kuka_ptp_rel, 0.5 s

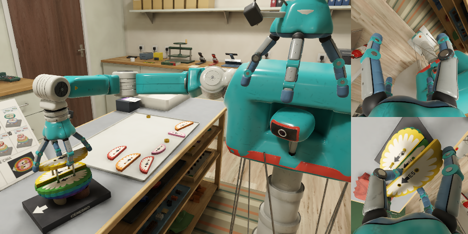R joints 36 82 -22 78 -96 100 108, 430 -589 176, 0 0 -100, 29 96 0, 46, tips 0 -28 122, 81 0 119, 0 32 122, -77 0 121. L joints 123 19 -62 55 -68 114 -20, 418 -19 457, 0 0 -100, 0 -100 0, 126, tips 0 73 123, 73 0 123, 0 -73 123, -73 0 123. Torso joints 415. Base. Camera 865 -6 550, -84 -42 -35, -45 89 1

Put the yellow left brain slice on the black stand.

R: PTP_REL {A1 -2.01, A2 -0.70, A3 -0.39, A4 -0.15, A5 -0.53, A6 -2.43, A7 -0.43}
R: GRIP(31.5)
R: SET_middle({middle_x 0.0, middle_y -1.0, middle_z -1.1})
L: PTP_REL {A1 0.05, A2 -0.08, A3 -0.01, A4 -0.09, A5 0.00, A6 0.01, A7 0.00}
